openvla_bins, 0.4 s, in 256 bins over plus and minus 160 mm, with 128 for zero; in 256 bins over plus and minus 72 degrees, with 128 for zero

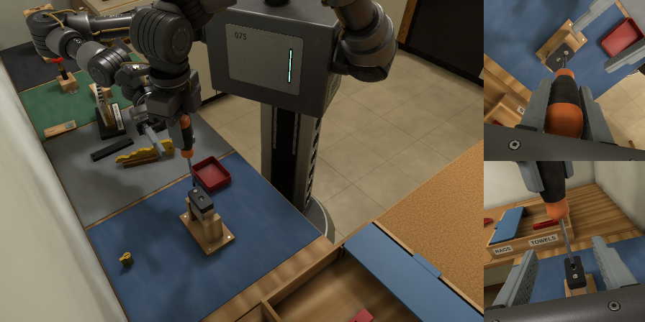R -142 -38 802, 54 74 -41, -84 42 -35, 60. L -115 -49 718, 4 69 72, 37 -68 63, 29. Base. Camera 1689, -4 -69 -72

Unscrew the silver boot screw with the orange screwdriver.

129 132 131 129 128 128 138 128 130 131 131 182 184 0 128 128 128
